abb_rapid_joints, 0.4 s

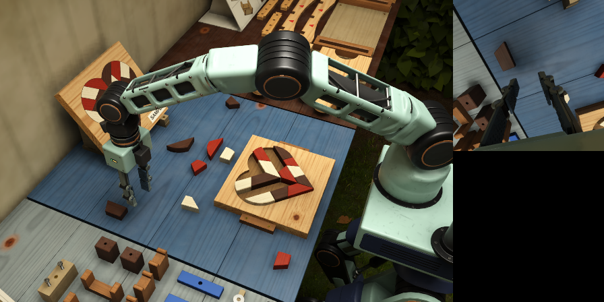R joints -30 55 -20 67 19 62 16, 619 210 876, -2 -1 -100, -11 -99 1, 44. Torso joints 341. Base. Camera 138 769 1735, 28 -64 -71, -91 -41 1
MoveAbsJ [-30.4,55.1,-20.3,66.6,18.7,62.4,15.6], vmax, fine, tool0;
g_MoveTo 43.9;
Set_torso [341.1];
Set_base [0.0,0.0,0.0];

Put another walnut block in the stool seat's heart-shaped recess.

MoveAbsJ [-27.4,67.6,-18.2,42.5,17.9,71.7,14.6], vmax, fine, tool0;
Set_base [-0.1,0.1,0.0];
